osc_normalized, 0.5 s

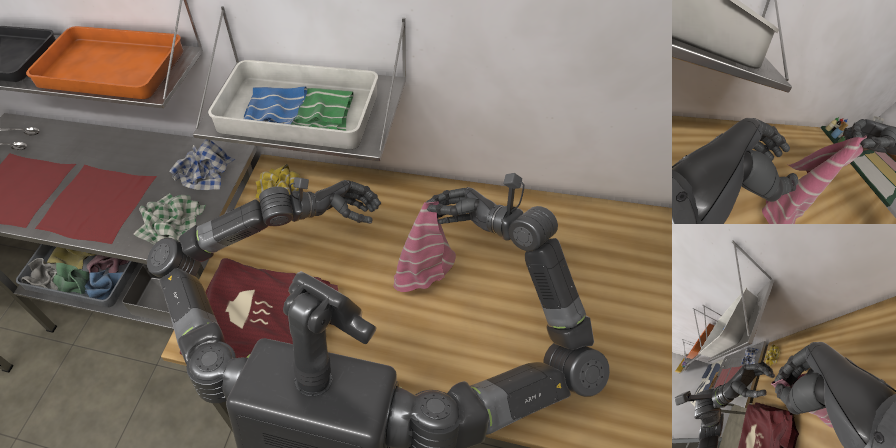R 503 -145 335, -19 96 -20, 94 12 -31, 0, tips 15 43 122, 21 55 125, 4 56 124, -12 52 122, -28 54 109. L 520 1 269, -10 -90 -42, -99 11 -1, 34, tips 15 -23 124, 21 -71 125, 4 -72 125, -13 -72 122, -28 -74 110. Base. Camera -298 -257 1293, 58 25 -78, 27 -96 -10

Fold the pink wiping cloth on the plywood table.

[-0.050, -0.181, 0.149, -0.072, -0.037, 0.313, 1.00, 0.000, 0.000, 0.000, 0.000, 0.000, 0.000, 0.000, 0.000, 0.000, 0.000, 0.000, 0.000, 0.000, 0.000, 0.000, 0.018, -0.019, -0.133, 0.043, 0.009, -0.009, 0.27, 0.000, 0.000, 0.000, 0.000, 0.000, 0.000, 0.000, 0.000, 0.000, 0.000, 0.000, 0.000, 0.000, 0.000, 0.000, 0.000, 0.000, 0.000]
